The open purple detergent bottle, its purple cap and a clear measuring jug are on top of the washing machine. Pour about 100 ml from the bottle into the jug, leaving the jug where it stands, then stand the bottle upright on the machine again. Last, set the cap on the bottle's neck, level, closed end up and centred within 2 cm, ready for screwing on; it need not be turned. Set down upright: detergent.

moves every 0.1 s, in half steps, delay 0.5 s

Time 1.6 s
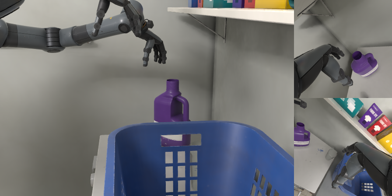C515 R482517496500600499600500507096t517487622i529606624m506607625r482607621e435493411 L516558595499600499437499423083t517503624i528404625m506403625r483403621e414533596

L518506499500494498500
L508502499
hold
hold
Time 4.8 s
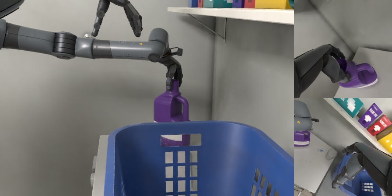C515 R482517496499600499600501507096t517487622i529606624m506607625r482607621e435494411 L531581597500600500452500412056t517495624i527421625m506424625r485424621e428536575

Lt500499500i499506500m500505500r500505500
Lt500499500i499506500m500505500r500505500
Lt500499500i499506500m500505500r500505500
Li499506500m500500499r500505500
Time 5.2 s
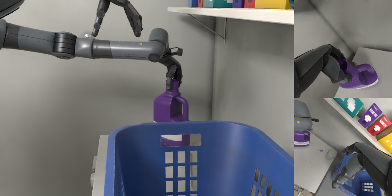C515 R482517496499600499600501507096t517487622i529606624m506607625r482607621e435494411 L531581597500600500452500412052t517497624i526427625m506430625r485430621e428536575

Li499506500m500499500r500505500
Lt500490500i500505498m500503499r500505500
Lt501472499i499513495m500508498
Lt503456494i498521491m500513496
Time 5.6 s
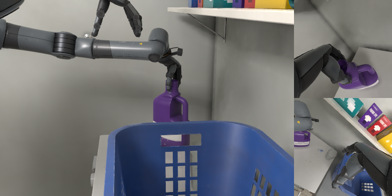C515 R482517496499600499600501507096t517487622i529606624m506607625r482607621e435494411 L531581597500600500452500412047t517499624i525435625m506435625r486436621e428536575

Lt503452491i498524490m500513495
Lt504452490i498527489m500516494r500502500
Lt504453489i498527488m500517493r500503500
hold
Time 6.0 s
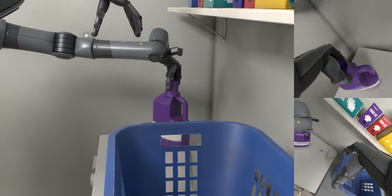C515 R482517496499600499600501507096t517487622i529606624m506607625r482607621e435494411 L531581597500600500452500412044t517498623i525437625m506436625r486442621e428536575

hold
L496492497500512500500e488498529
L491482491500526500500
L487478480500542498500
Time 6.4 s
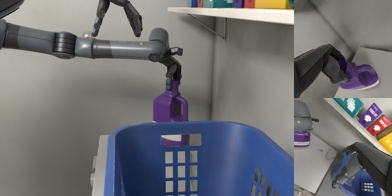C515 R482517496499600499600501507096t517487622i529606624m506607625r482607621e435494411 L531581597500600500452500412041t516494624i525437625m506436625r487444621e428536575

L482476469500552498500
L477476462500556500500
L478470460500556500500
L478474460498556500500
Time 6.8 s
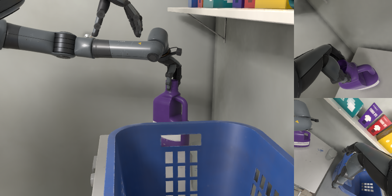C515 R483518496499600499600501507096t517487622i529606624m506607625r482607621e435494412 L531581596499600500444500417041t516494624i525437625m506436625r487445621e425537580

L479482465498556500500
L479488467498556500500
L479488467498554502500e478490523
L477486464500554502500e481488519
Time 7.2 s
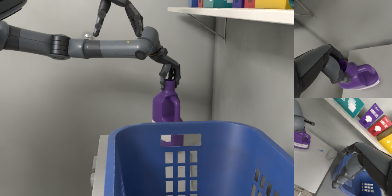C515 R483517496499600499600501507096t517487622i529606624m506607625r482607621e435494412 L527578589500600501416501445041t516494624i525437625m506436626r487445621e416539592

L477486462500556500500e488490514
L475486462500556500500e492492511
L477486464500554502500t506454490m500518492e493490507
L477490464500554502500e500492502
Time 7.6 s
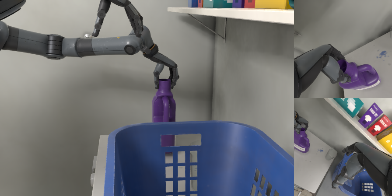C515 R483517496499600499600501507096t517487622i529606624m506607625r482607621e435494411 L523578582500600500401500484041t516494624i525437625m506435626r487445621e410539598

L477490464500556502500e502492498
L475490464500556502500e509496493
L473488464500556502500e509496491
L473490466502556500500e516496488
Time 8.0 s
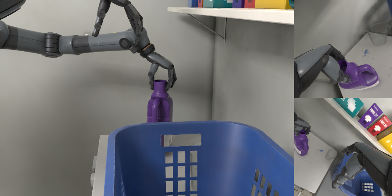C515 R483518496499600499600501507096t517487622i529606624m506607625r482607621e435494411 L519577574501600501403500525041t516494624i525437625m506436626r487445621e408538601

L475490466502556500500e519498483
L475490466502556502500e521494479
L473490466502556502500e526492477
L473492466502556502500e526494473
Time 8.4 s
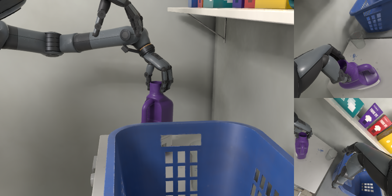C515 R483518496499600499600501507096t517487622i529606624m506607625r482607621e435494411 L514577567500600500422501562041t517494624i525437625m506436626r487445621e409537600

L473492466502556500500e526492473
L473492466502556500500e526490472
L472492468502556500500e529492468
L472492470502554502500e529490466
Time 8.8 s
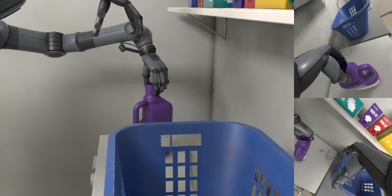C515 R483518496499600499600501507096t517487622i529606624m506607625r482607621e435494411 L509577560500600500454500589041t517494624i525437625m506436626r487445621e413537596

L472492468502554502500e527486466
L472494468502556500500
L472496470502554500500
L474496472502552500500m500519491
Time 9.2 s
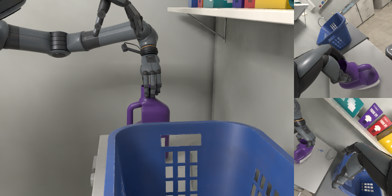C515 R483518496499600499600501507096t517487622i529606624m506607625r482607621e435494412 L504577553501600500495500600041t517494624i525437625m506436626r487445621e419536590

L477496474502546500500
L484506484502530500500
L491522493502514498500t503465495i498521492m500514494
L494518497t501488500i499507498m500505498
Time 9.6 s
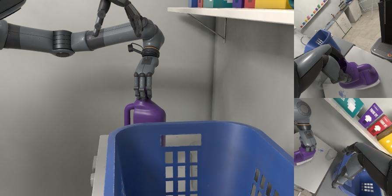C515 R483518496499600499600501507096t517487622i529606624m506607625r482607621e435494412 L498578546500600499535501594041t517494624i525437625m506436626r487445621e424535583

Lt499500500i500499500m500499500r500499500
L500512500502500502500t500501500i500498500m500498500r500498500
Li500498500m500497500r500497500
Lt500500499i500497500m500497500r500497500
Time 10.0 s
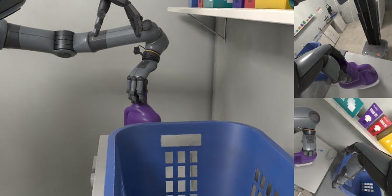C515 R483517496499600499600501507096t517487622i529606624m506607625r482607621e435494411 L495580543500600499556501583041t517494624i525437625m506436625r487445621e427535578

Lt500501500i501493500m500493500r499493500
Li502484500m500485500r499485500
Lt500503500i502481499m500482499r498473500
Lt499506500i502481499m500481499r498477501
